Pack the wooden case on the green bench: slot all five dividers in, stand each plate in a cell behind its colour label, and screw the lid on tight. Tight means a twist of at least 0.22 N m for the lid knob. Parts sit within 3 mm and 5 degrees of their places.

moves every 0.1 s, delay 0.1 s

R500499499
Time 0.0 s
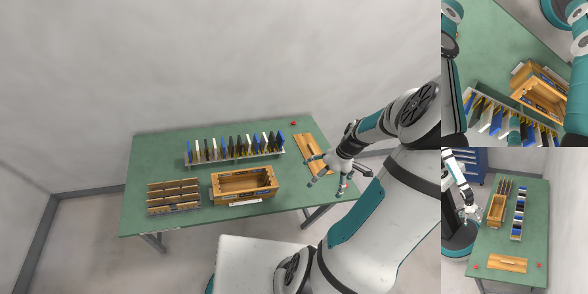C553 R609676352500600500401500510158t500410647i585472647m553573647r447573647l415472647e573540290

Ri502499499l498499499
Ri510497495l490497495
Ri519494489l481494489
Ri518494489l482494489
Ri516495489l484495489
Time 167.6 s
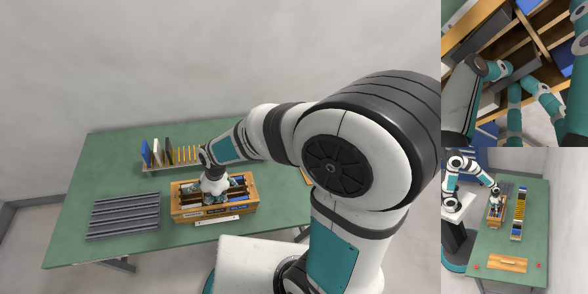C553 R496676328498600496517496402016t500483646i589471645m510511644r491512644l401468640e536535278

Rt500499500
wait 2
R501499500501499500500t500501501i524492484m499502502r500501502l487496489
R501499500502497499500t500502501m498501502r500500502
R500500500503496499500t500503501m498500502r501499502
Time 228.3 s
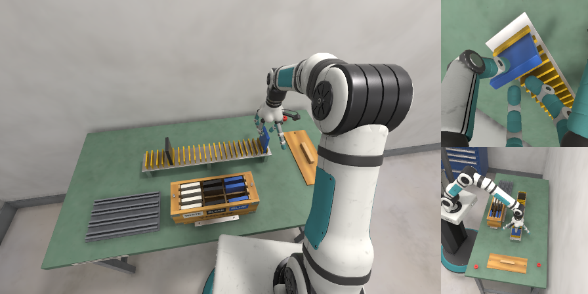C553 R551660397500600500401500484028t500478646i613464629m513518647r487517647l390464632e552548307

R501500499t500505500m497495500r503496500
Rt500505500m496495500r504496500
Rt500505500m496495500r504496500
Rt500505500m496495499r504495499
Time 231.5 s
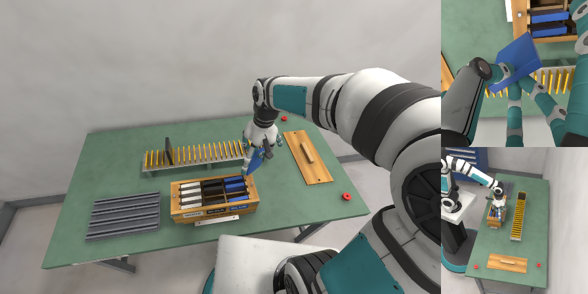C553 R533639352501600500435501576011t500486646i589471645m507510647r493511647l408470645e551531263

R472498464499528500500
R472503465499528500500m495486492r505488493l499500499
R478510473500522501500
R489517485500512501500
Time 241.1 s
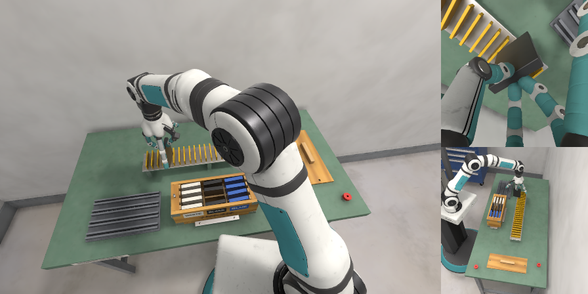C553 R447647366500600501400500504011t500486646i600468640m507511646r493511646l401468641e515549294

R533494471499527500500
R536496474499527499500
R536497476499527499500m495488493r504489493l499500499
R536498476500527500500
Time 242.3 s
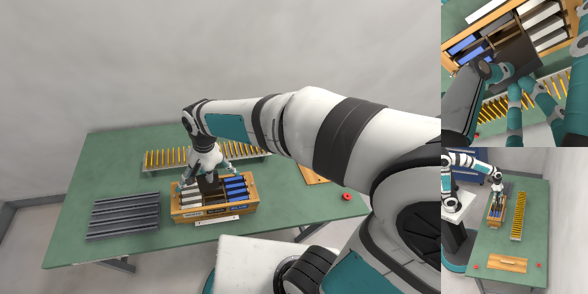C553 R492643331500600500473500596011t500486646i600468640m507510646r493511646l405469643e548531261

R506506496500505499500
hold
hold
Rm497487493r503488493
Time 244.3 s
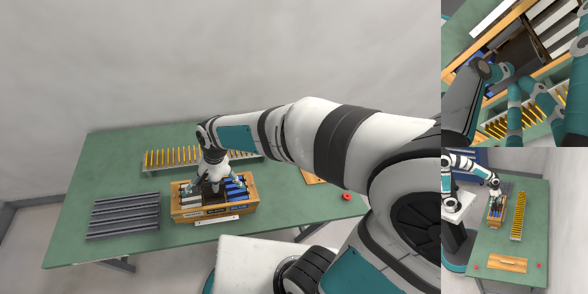C553 R496656330498600499485501599011t500486646i600468640m508510646r492510646l405469643e545531265

R502537499500496501500r502488494
R502524499500497500500
R501512499
hold
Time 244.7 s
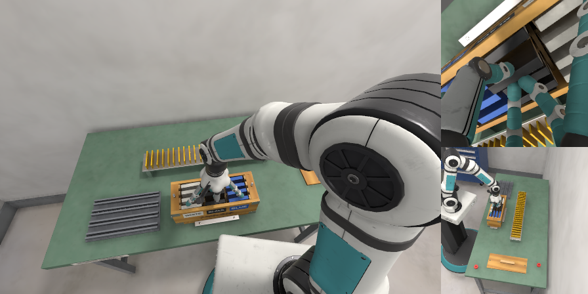C553 R497672329498600498481502598011t500486646i600468640m507510646r492510646l405469643e538534275

R501500499
hold
hold
Rt500512493m497491495r502492495l496499498
Rt500504498m499497499r501497499l499500499
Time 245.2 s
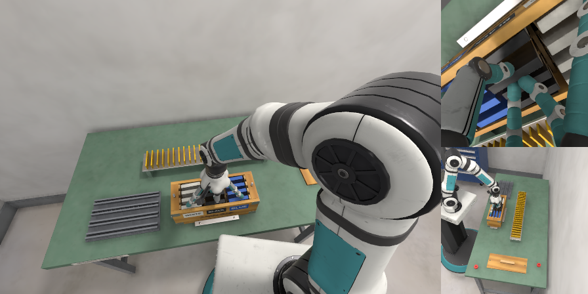C553 R496673329497600498481502598011t500486646i600468640m507510646r492510646l405469643e537534276

Rt500499500m501500500r499500500l501500500
Rm501500500r499500500l501500501
Rm501501500r499501500
Rt500500499
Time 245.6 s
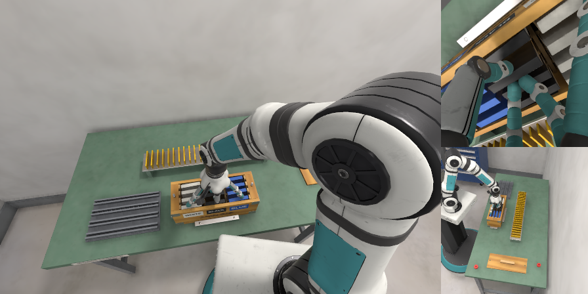C553 R496673329497600498481501598014t500483647i600468640m508511647r492511646l405469643e538534276

Ri506498495m502502500r499502500l492498495
R501497499t500499500i509497493l491497494
R501494499i507497495m501502500l487496490
hold
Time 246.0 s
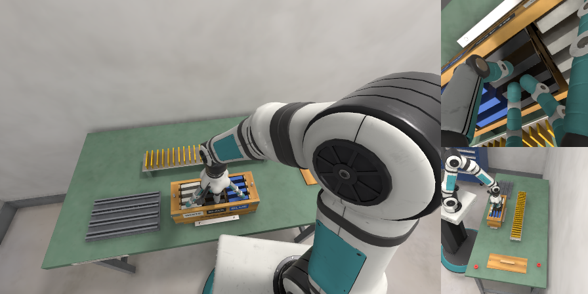C553 R496673329497600498481502598016t500484646i602467638m509512646r491512646l399467639e538534276

Ri505498496l493498494
Ri506498494l493498494
Rl496499497
R501497500l496499496
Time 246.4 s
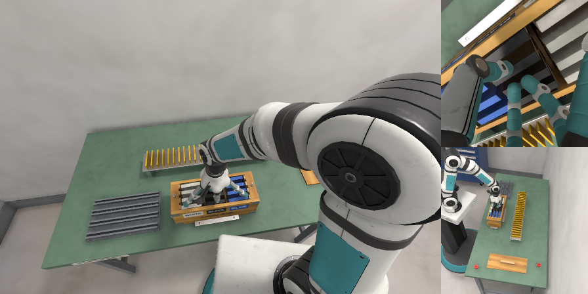C553 R496672329497600498481501598017t500483646i609465632m510513647r490513646l391465633e538534275

R501489500i502499498
R503479500500499500500l498499498
R512469506501495500500
R524467513501491500500t500498500m501502500r499503500
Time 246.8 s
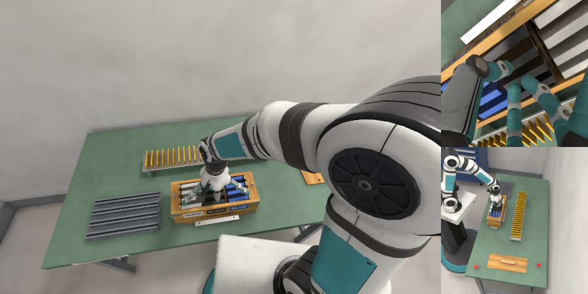C553 R497667330497600498480501598017t500483646i612463629m510514647r490513646l388464630e541533272

R536480520500487500500t500494500m504505500r497505500
R544497525500484500500t500491500m505507500r495508501
R547506527500482500500t500492500m505507500r495507501
R547507527501482499500
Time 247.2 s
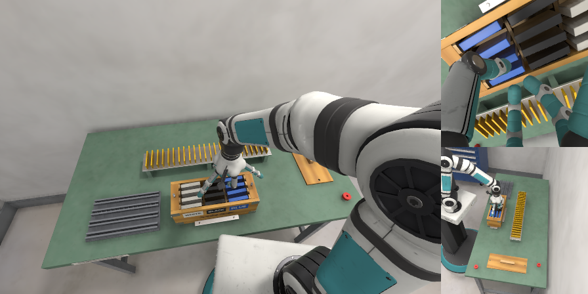C553 R508658337497600498465500594024t500480646i613463629m511516646r489516646l387463629e546531269

R547507527501482499500
R547507527501482499500r499501500
R548508527501482499500
R548508527502482499500
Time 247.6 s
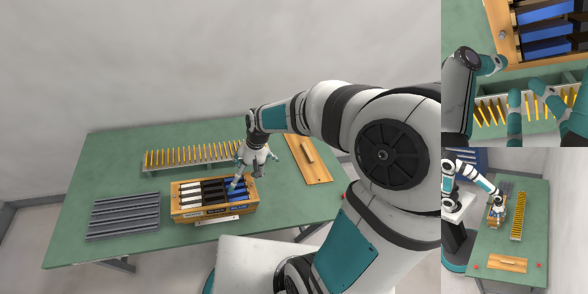C553 R531662350497600498439500579037t500473646i613463629m516522646r485521647l387463629e548533276

R547507527502482499500
R547507527501482499500
R547508527501482499500
R547508526501483499500
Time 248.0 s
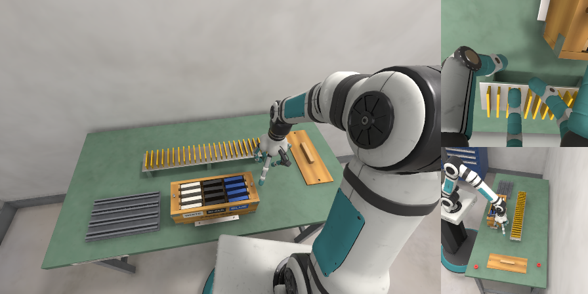C553 R551665363498600499419499559038t500473646i613463629m516522647r484522647l387463629e552536286

R547507526501483499500
R547507527501482499500
R547507527501482499500
R547507526501482499500
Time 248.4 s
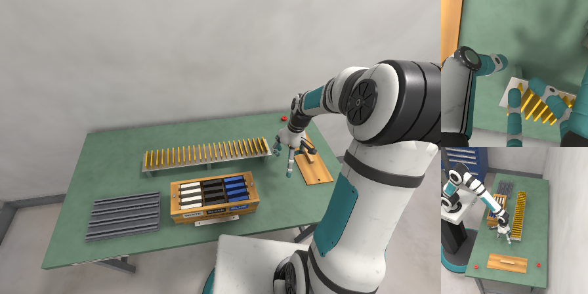C553 R571669375498600499407499536038t500473646i613463629m516522647r484522647l387463629e559542298

R547507526501482499500
R547507527501483499500
R547508527501483499500
R546510526501483499500
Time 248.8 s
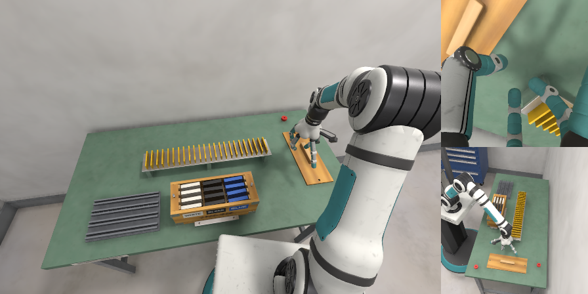C553 R591672387499600499400499509038t500473646i613463629m516522647r484522647l387463629e568550308

R540520522501485500500
R531530517501488500500
R517530510501493499500
R506524503
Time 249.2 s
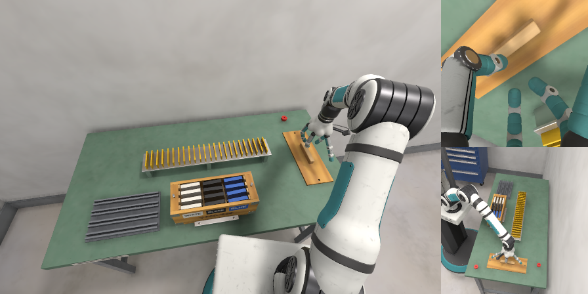C553 R608681397499600499401499486038t500473646i613463629m516522647r484522647l387463629e577563318

R500513499
hold
hold
hold
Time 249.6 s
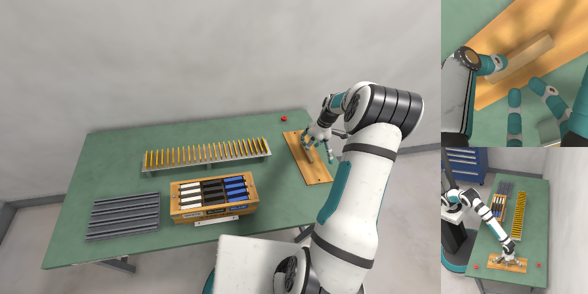C553 R610688398500600500401500484038t500473646i613463629m516522647r484522647l387463629e579567321

hold
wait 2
R499499499
hold
hold
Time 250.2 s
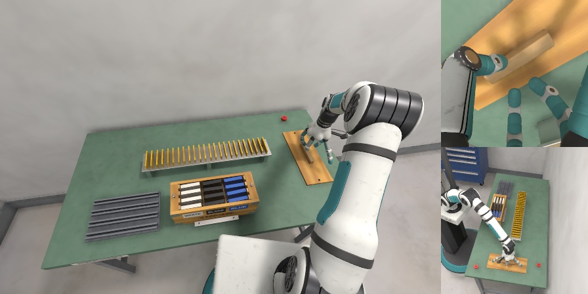C553 R610688398500600500401500484038t500473646i613463629m516522647r484522647l387463629e579566321

hold
R500503498500499500500
R499508498
R499510498
R499510499
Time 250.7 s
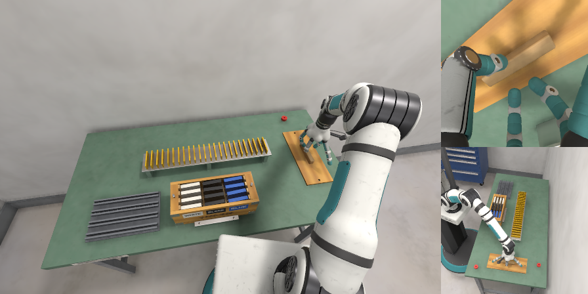C553 R609690398500600500401500483038t500473646i613463629m516522647r484522647l387463629e579567321

R499512499
R500514499
R500516499
R500515499t500501500m499499500r501498500
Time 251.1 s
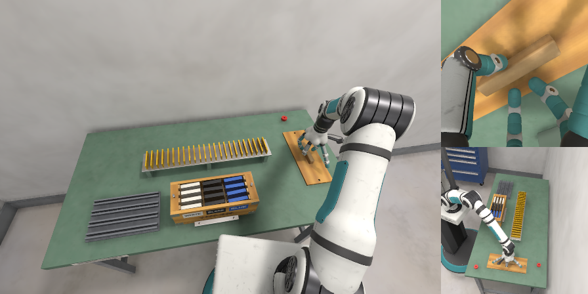C553 R609696398500600500401500483038t500473646i613463629m516522647r484522647l387463629e579570323

R500510499t500504500m497496500r503496500
R500504499r503496500
Rt500504500m497496500r503495500
Rt500504500m497496500r503495500
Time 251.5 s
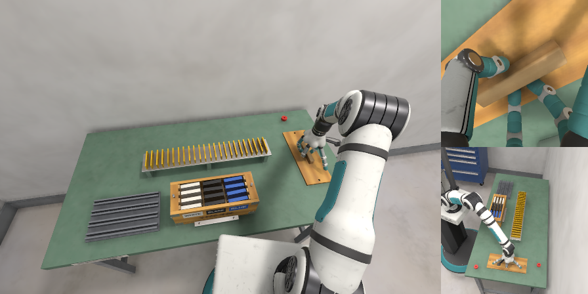C553 R609700398500600500401500483030t500477646i613463629m513519647r487518647l387463629e580573325

Rt500504500m497496500r503495500
Rt500504500m497496500r502497499
Rm497495500r500500499
Rt500503498i499501501m498497498r503495497l501500501
Rt500510494i497501503m495492494r507490494l503501503
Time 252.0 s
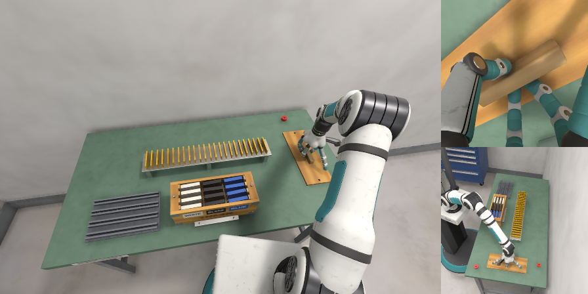C553 R609700398500600500401500483023t500480647i613463629m510515648r488516647l387463629e580573325

Rt500516491i495502505m492488491r510486492l506502505
R500498499t500517491i494502505m493488492r509487492l507502506
R500491499t500516491i494502505r507487493l506502505
R500481499i494502505r505487493l506502505
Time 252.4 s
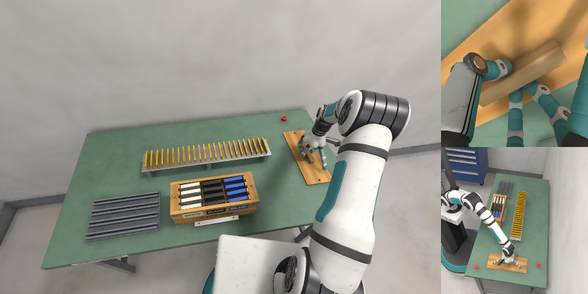C553 R609700398500600500401500483018t500481646i607465634m508514645r492514646l393465634e580573324

R500466499i494502505m495488494l506502505
R500454499i494502504m496488494l506502504
R500447500i494502504r504486493l503501502
R500446499t500516490i494502504l502501501
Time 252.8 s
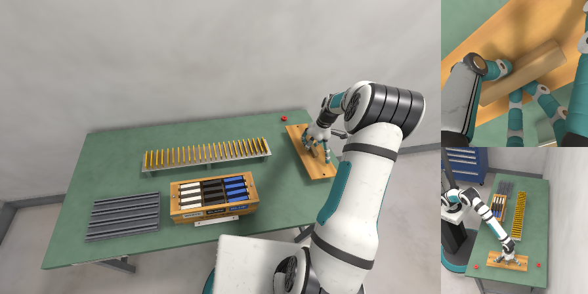C553 R609684398500600500401500483018t500481646i600467639m508514646r492514646l400467640e578566320

R496447497500501500500i493502504m497488493l503501502
R490450493500504500500
R476463486500509500500t500517490r503486492l504501502
R463478479499514501500i496501502r503486493
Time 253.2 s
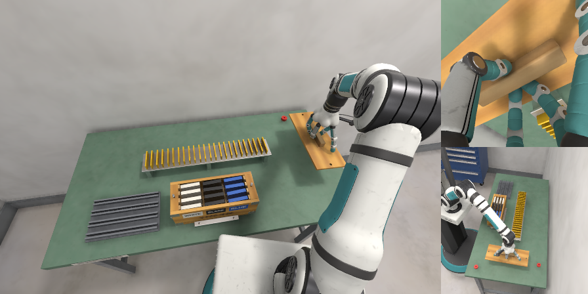C553 R606663396500600501401501488018t500481646i593469643m508513645r492513646l403468642e574555312

R456490475499517501500
R455496474500518500500i497501501m498488494r502486493l503501502
R454498473500518500500
R454498473499518500500
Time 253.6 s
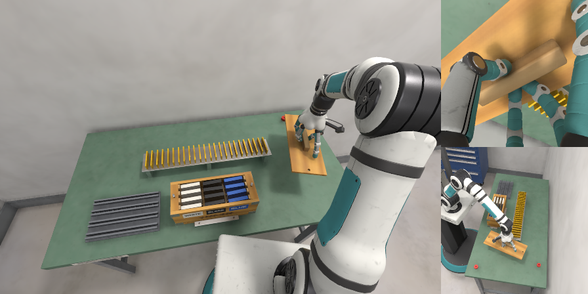C553 R590659387500600500401500510018t500481646i590470645m508513645r491513646l406469643e566545302

R454498473499518501500
R455498474500518501500m499488494r502486493l500500499
R455497474500518500500
R455497473499517500500
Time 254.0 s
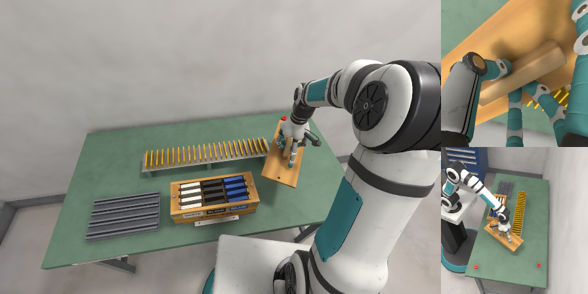C553 R567659374500600500408500540018t500481646i589471645m508513645r491513646l408470644e558539292

R455498474499517501500m500487494r501485493l503501501
R455498474500518501500
R455498473500518501500
R455498473500518501500
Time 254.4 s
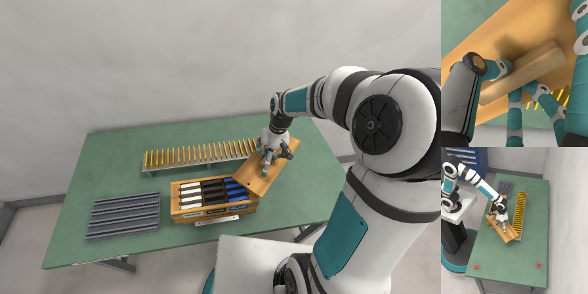C553 R547659362501600500423500563018t500481646i589471645m509513645r491513646l410471645e552535282

R455498474499518501500
R455497474499518501500
R455497474499518500500m501487495r500485494
R456498473500518500500
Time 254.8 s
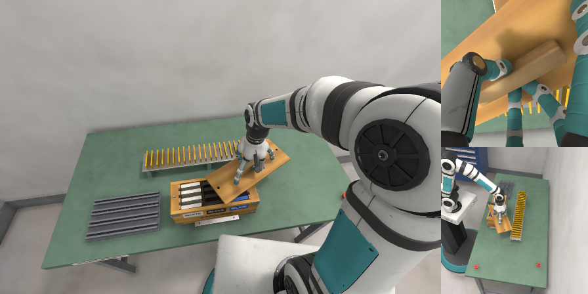C553 R527658351501600500443501582018t500481646i589471645m509513645r491513646l411471645e548533275

R455498474500518501500
R455498474499518501500
R455497474499518501500
R457498475500517501500t500518489m501487494r499485493
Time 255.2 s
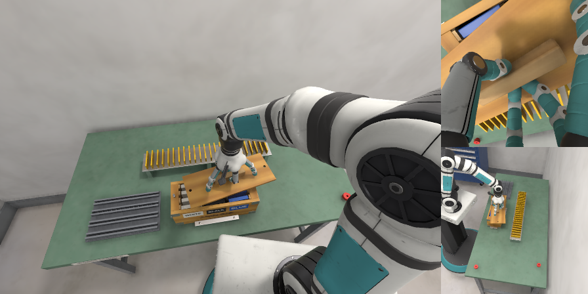C553 R510658341501600499464501593018t500481646i589471645m509513646r491513647l411471645e545532270

R469503482500512501500
R482507489499507501500
R493505496m502488495r498485493
hold
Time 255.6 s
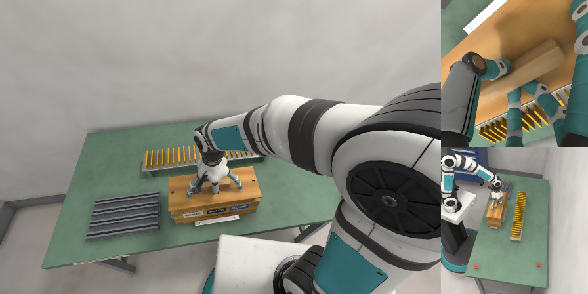C553 R495660332501600499483501599018t500480646i589471645m509513645r491512646l411471645e542532270

hold
hold
hold
Rt500519489m503488495r498486494
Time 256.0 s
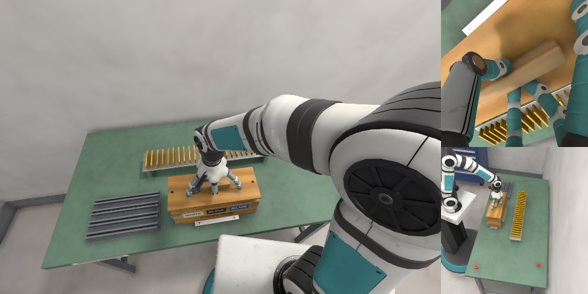C553 R495660332500600499483501599018t500480646i589471645m509513645r491512646l411471645e541532270

hold
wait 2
R502502500
R503505501500499499500m504488496r497486494
R502506500
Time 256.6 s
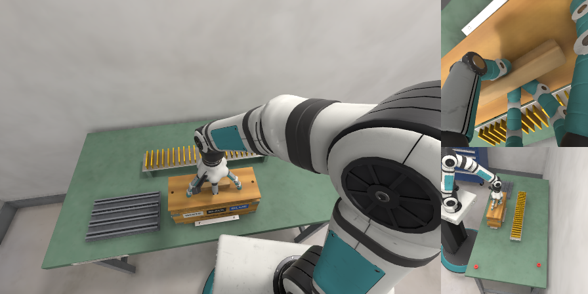C553 R495661333500600499483501598018t500480646i589471645m509513645r490512646l411471645e541532271

R501505500
R501504499
R501504499
hold
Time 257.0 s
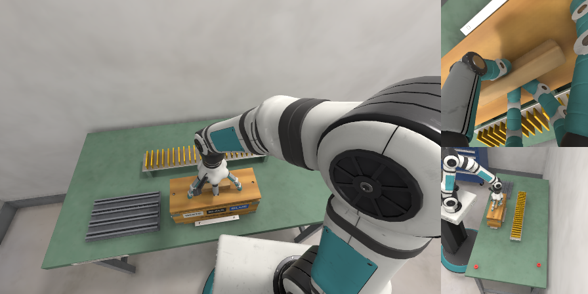C553 R496664333501600499482501598018t500480646i589471645m510513646r490512646l411471645e540533273

hold
hold
R501503499
R501507499
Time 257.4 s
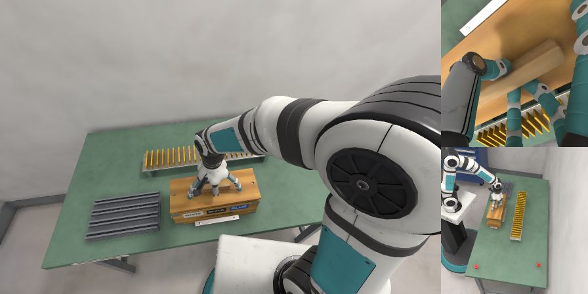C553 R496665333501600499482501598018t500480646i589471645m510513646r490512646l411471645e539533273

R501507499
R501505499
Rt500520488m504488496r497486495
hold
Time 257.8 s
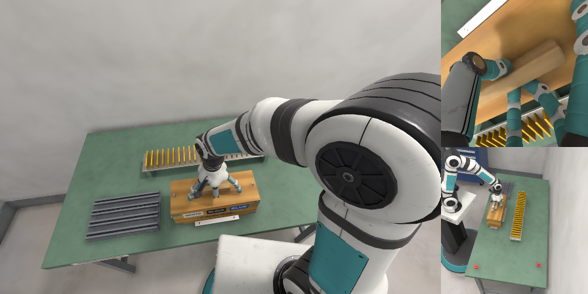C553 R496669333501600499482502598018t500480646i589471645m510513646r490512646l411471645e538534275

hold
R501500500t500510494m500495498r500494497
Rt500499500m500499500r500500499
Rm500501500r499500500
R501499499m501501500r499501500
Rt500500499r499501500
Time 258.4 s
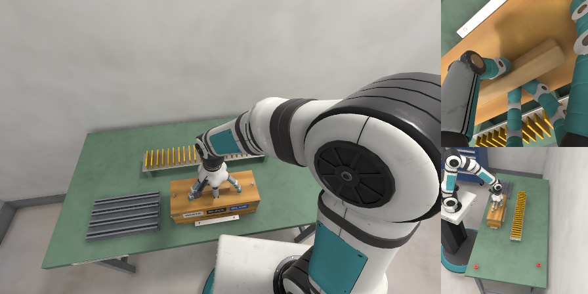C553 R496669333501600499482501598021t500478647i589471645m509514646r490514646l411471645e538534275

Rm502501500r498501500
Rt500496500i502500499m504504500r496504500l498500499
Rt500494500i511497494m506507500r494507500l489496494
Ri516495491r496506500l484495491
Rt500498500i514495491m503504500
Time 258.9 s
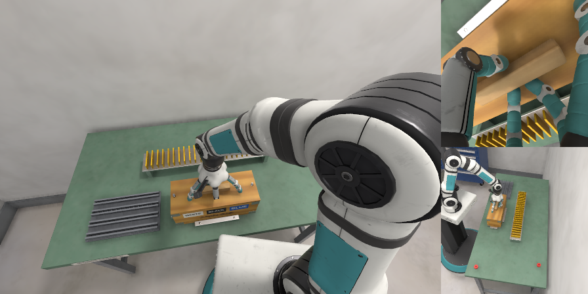C553 R496669333501600499482502598033t500473646i595469642m514518646r486518646l405469642e538534275

Rt500501500i512496491l488496491
Ri509497493l491497492
Rm500500501l493498494
Ri504499497l495499496
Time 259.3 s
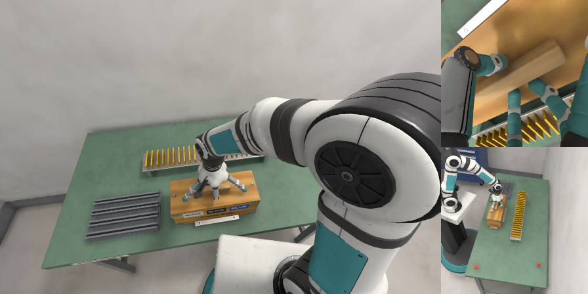C553 R496669333501600499482502598037t500473646i610464632m516521646r485521646l391464632e538534275

hold
R501496499
R501491499
R501483499
R501475499
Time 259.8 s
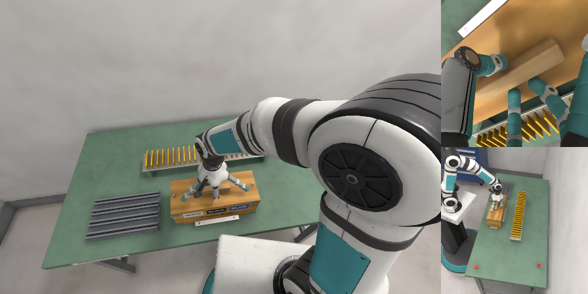C553 R496667333501600499482501598037t500474646i612464630m516521647r485521646l387464629e539533274

R501474500
R501480500
R500488500
hold
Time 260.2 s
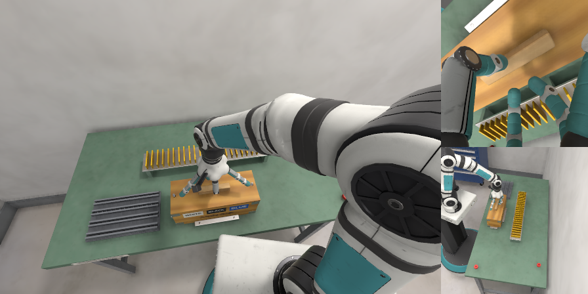C553 R496658333501600499482501598037t500474646i612464630m516521647r485521646l387464629e543532269

R501499499
hold
hold
Rt500497502i499500500m502503501r498503502l501500501
Rt500482505i493502505m510515504r489515505l508502506
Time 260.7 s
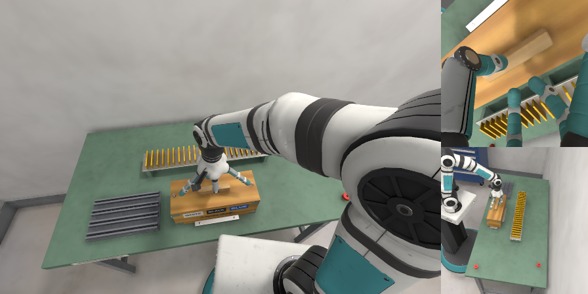C553 R496656333501600499482501598037t500473646i612464630m516521647r485521646l387464629e543532268

Rt500460505i484505511m524533505r476534505l517505512
Rt500448500i479507512m532544500r468544500l523507515
Rt500455496i483506509m528539496r472539496l520507512
Rt500474495m517524494r483524494l513504507
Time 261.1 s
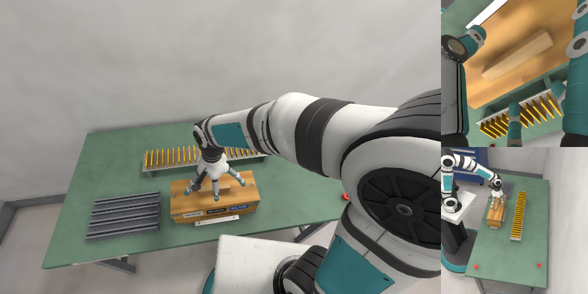C553 R496656333501600499482502598107t500437652i596469643m536549653r464549653l401468640e543532268

Rt500488497
Rt500496498i499500500
Rt500498499r499501499
hold
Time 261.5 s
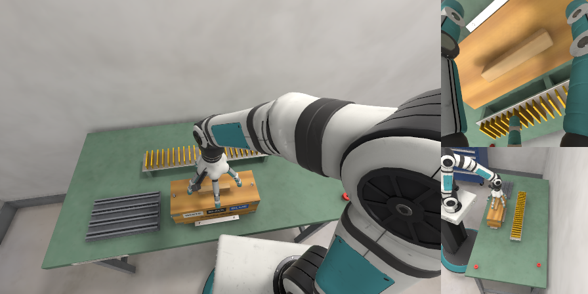C553 R496656333501600499482502598158t500410647i585472647m553573647r447573647l414472647e543532268

R505497500500499500500
R511494502500496500500
R524497506500491501500t500504500i497501500m498497500r502497500l504501500
R539504510500486501500t500508500i494502500m496494500r504494500l507502500
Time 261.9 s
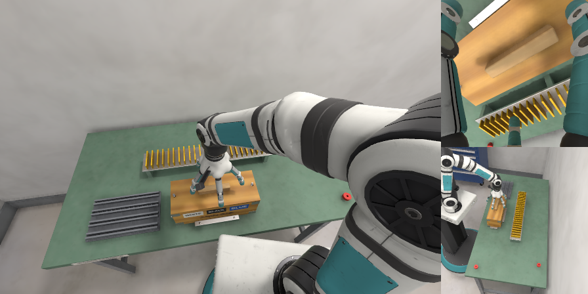C553 R499655334501600499477502597158t500409646i585472647m553573647r447573647l414472647e544531267

R549510513501483500500t500511500i491503500m495492500r506492500l509503500
R551512513501482500500t500511500i490503500m494492500r506492500l510503500
R551512513500481500500t500509500i490503500m494492500r506492500l510504500
R552511513500481499500t500506500i490503500m494491500r506492500l510504500
